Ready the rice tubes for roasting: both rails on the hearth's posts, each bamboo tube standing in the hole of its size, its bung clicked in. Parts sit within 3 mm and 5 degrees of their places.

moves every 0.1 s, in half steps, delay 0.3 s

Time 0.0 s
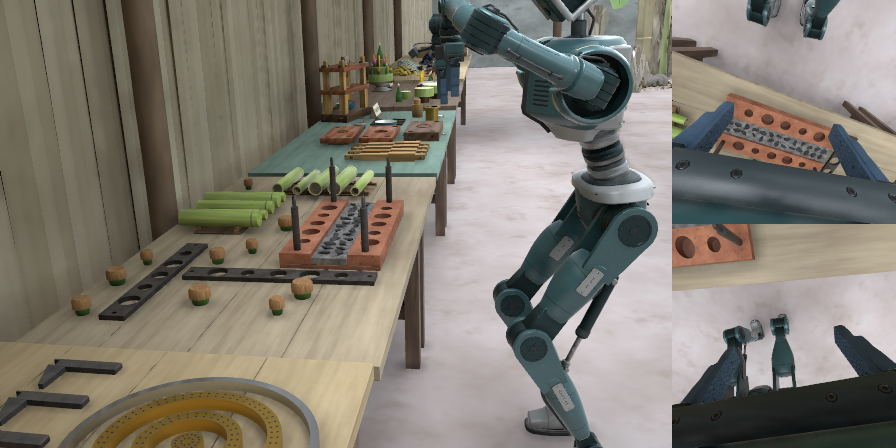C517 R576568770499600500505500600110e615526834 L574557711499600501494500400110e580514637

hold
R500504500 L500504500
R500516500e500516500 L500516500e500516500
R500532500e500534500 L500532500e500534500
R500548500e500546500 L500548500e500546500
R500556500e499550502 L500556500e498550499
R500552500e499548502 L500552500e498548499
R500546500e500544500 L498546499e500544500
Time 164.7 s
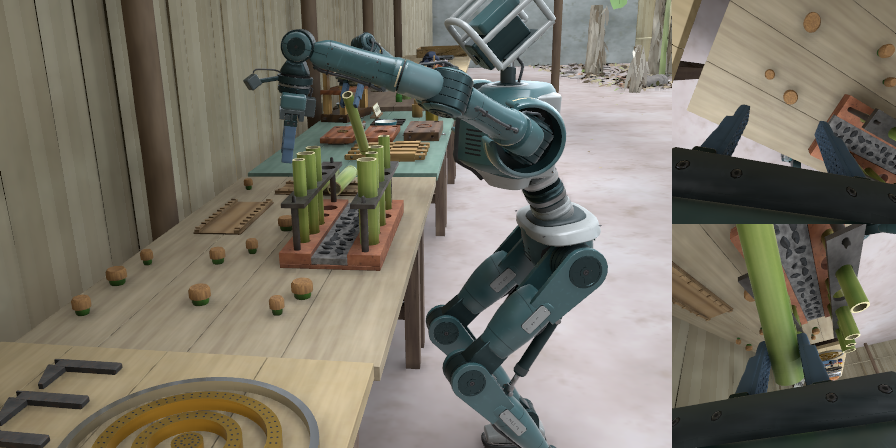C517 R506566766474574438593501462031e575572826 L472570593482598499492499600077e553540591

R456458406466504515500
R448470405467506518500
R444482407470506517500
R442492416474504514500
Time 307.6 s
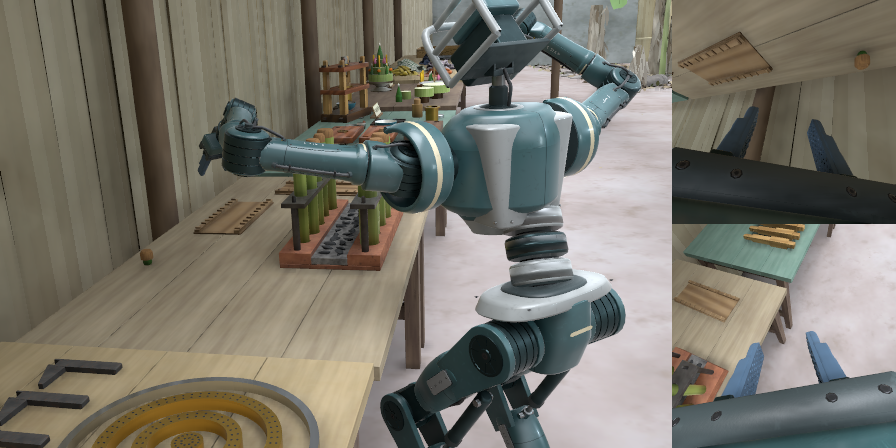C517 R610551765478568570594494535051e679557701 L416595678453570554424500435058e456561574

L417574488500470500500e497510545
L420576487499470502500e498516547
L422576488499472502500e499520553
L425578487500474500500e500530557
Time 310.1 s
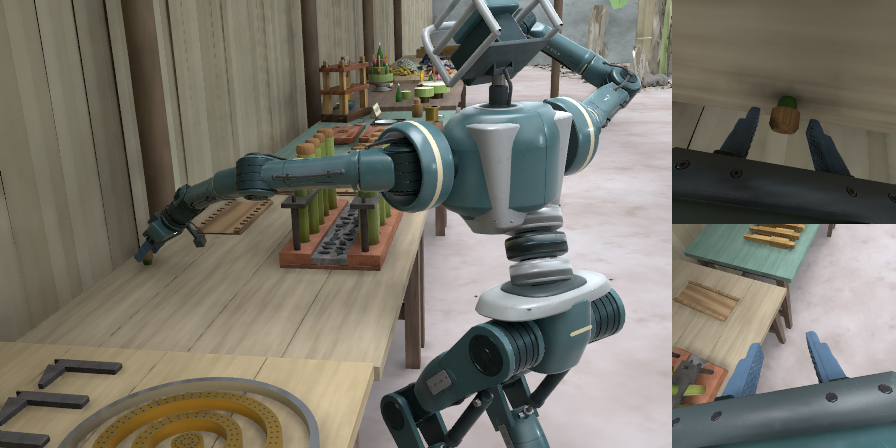C517 R610551766478568570594494535051e679556701 L372644669434571526462499408050e456580602

hold
L500498500
L502480501
L504458500
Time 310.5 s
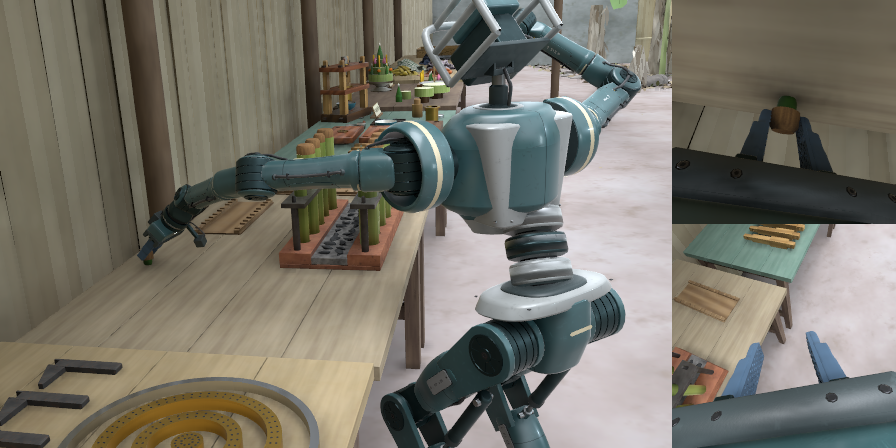C517 R610551766478568570594494535051e679556701 L372644669434571526462499408030e456580602

L517432501502504501500
L535416505500510500500
L552408507500516500500
L565408506500518500500
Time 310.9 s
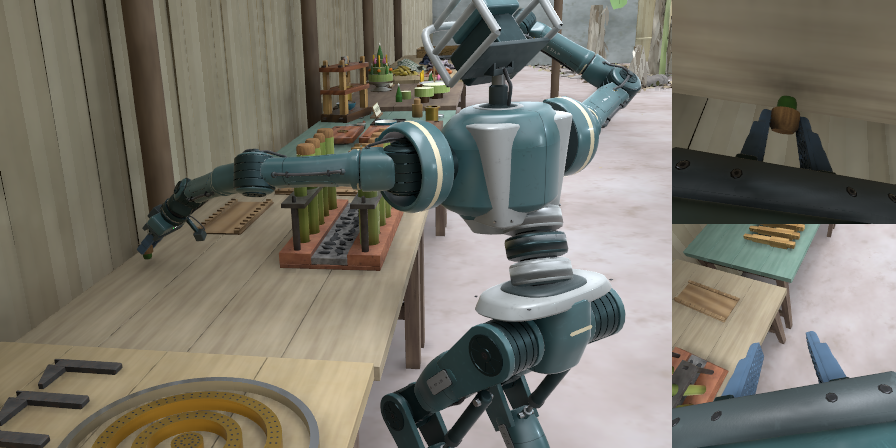C517 R610551766478568570594494535051e679556701 L372640669434571526462499408030e455578600

L575414504500520500500
L582418503500520500500
L588422501501520498500
L590426500499522497500e507474452
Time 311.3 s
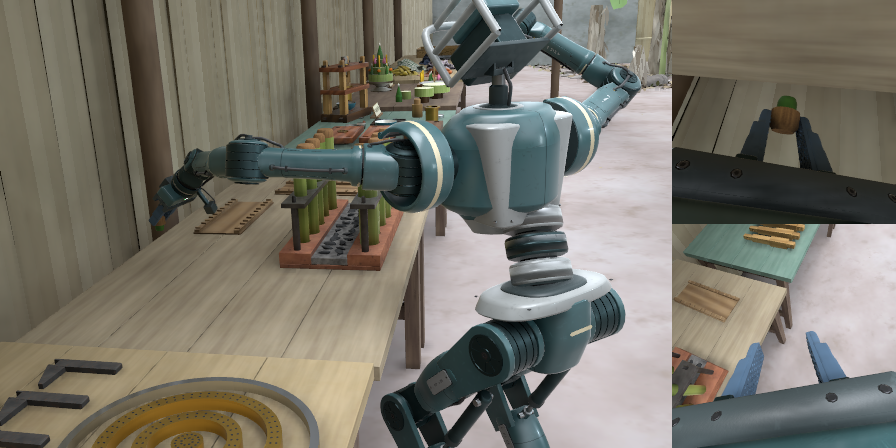C517 R610551766478568570594494535051e679556701 L384620671437570534452499412030e454569588

L593432500498522499500
L598438499500522500500
L600442498500522500500
L603444497498522499500
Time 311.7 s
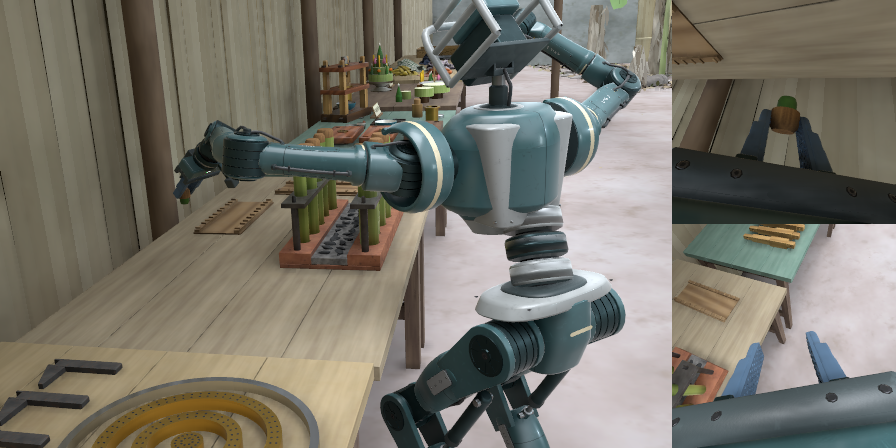C517 R610551765478568570594494535051e679556701 L402603671443570543439500421030e455564576

L607448497498520499500
L609454498500520500500
L611460499501520498500
L611462499499520497500
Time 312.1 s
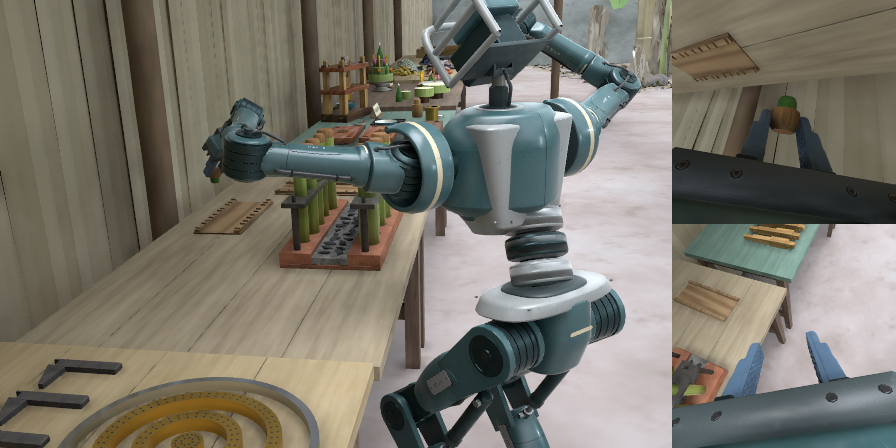C517 R610551765478568570594494535051e679557701 L423591670450570551428499431030e456562568

L615466501498518499500e504476506
L614470503498514499500e502472514
L608476506501508498500e503466526
L600480509501504498500
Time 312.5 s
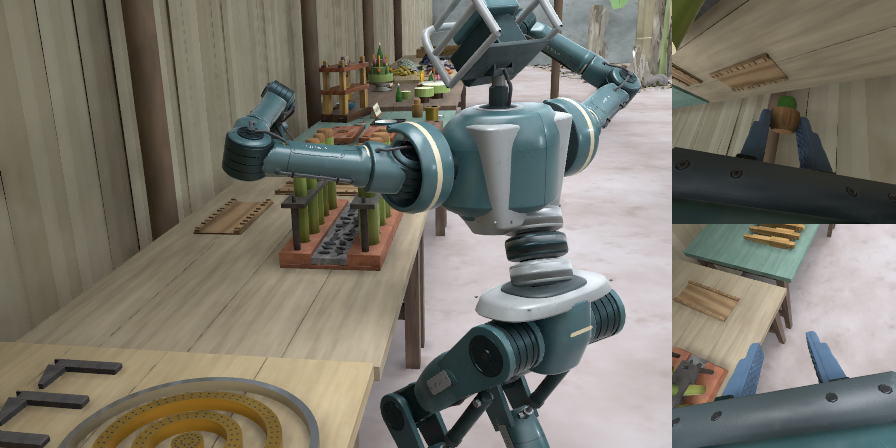C517 R610551765478568570594494535051e679557701 L446582670457570558419499441030e457561566

L580486509
L558490508
L531496506
L510500502
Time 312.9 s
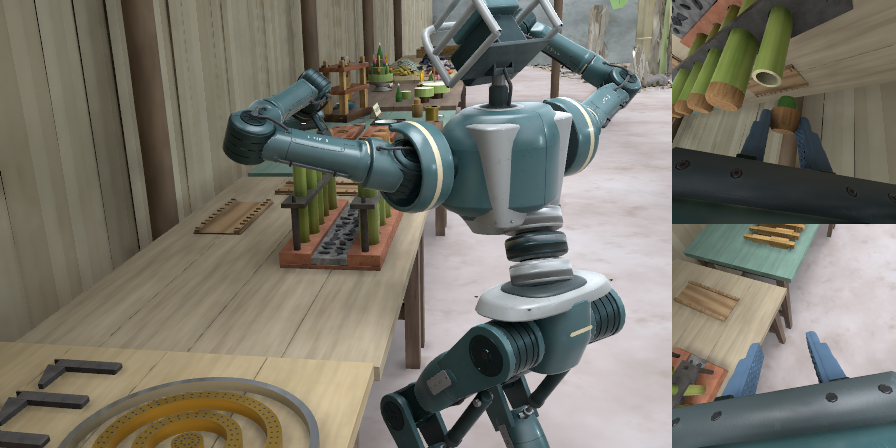C517 R610551765478568570594494535051e679556701 L468577671461570560416500445030e458554570

hold
hold
L497514501497500501500
L497528501
